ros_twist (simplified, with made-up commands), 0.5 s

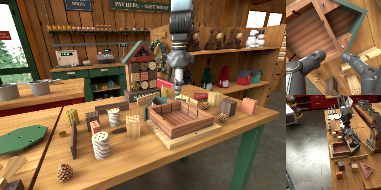R 623 -109 141, 4 -4 -100, 60 -80 5, 35, tips 0 -31 176, 30 122 159, 0 28 178, -30 125 157. Base. Camera 317 434 325, 66 -67 -33, -72 -69 -5

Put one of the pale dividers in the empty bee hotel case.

twist: {linear: {x: 0.055, y: -0.185, z: -0.016}, angular: {x: 0.00, y: 0.01, z: -1.21}}
gripper: {position: 0.036}
thumb: {thumb_x: 0.000, thumb_y: 0.000, thumb_z: 0.000}
index: {index_x: 0.000, index_y: 0.000, index_z: 0.000}
middle: {middle_x: 0.000, middle_y: 0.000, middle_z: 0.000}
ring: {ring_x: 0.000, ring_y: 0.000, ring_z: 0.000}
cmd_vel: {linear: {x: 0.000, y: 0.000}, angular: {z: 0.000}}
